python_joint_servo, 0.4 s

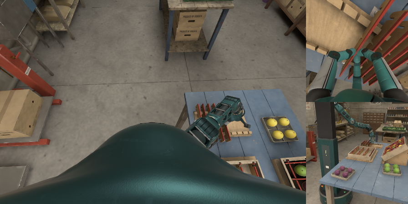R joints 50 37 42 -31 -49 -128, 391 -443 59, 0 0 -100, -3 100 0, 0, tips 0 -12 152, 6 3 152, -6 4 151. Torso joints 842. Base. Camera 94 -1 868, 47 -1 -88, -1 -100 0
arm.servo_j([0.879, 0.646, 0.728, -0.546, -0.864, -2.227])
arm.gripper.move(0.000)
arm.move_thumb(0.000, -0.012, 0.152)
arm.move_index(0.006, 0.003, 0.152)
arm.move_middle(-0.006, 0.004, 0.151)
torso.move(0.842)
base.move(0.000, 0.000, 0.000)

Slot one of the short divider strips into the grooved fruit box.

arm.servo_j([0.883, 0.584, 1.049, -0.458, -1.089, -2.382])
arm.gripper.move(0.019)
arm.move_thumb(0.000, 0.011, 0.138)
arm.move_index(-0.019, -0.011, 0.130)
arm.move_middle(0.018, -0.010, 0.132)
